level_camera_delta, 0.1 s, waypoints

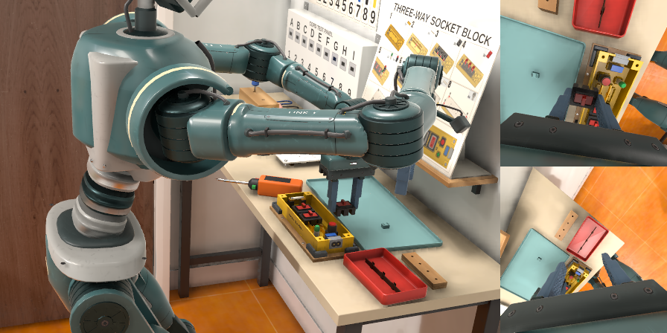R 321 513 1185, 0 100 0, -35 0 -93, 66. L 242 653 1360, 1 100 0, -94 1 -33, 43. Base. Camera 732, 2 39 92, 100 -6 0

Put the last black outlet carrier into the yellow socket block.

R500500500500500500500 L454507493500501501488 B500500499
